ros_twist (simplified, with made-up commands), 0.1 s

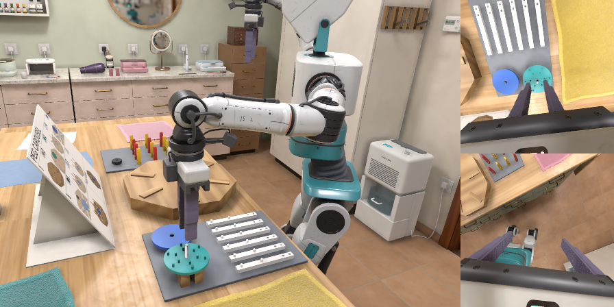R 329 -174 1250, 0 0 -100, 0 -100 0, 128. L 336 701 1006, 0 -1 -100, -55 83 0, 32. Base. Camera 158 1313 1442, 14 -91 -38, -98 -17 5

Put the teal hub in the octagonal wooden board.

right_twist: {linear: {x: 0.000, y: 0.000, z: 0.000}, angular: {x: 0.00, y: 0.00, z: 0.00}}
right_gripper: {position: 0.128}
left_twist: {linear: {x: -0.002, y: 0.003, z: -0.032}, angular: {x: 0.00, y: 0.00, z: 0.00}}
left_gripper: {position: 0.032}
cmd_vel: {linear: {x: 0.000, y: 0.000}, angular: {z: 0.00}}
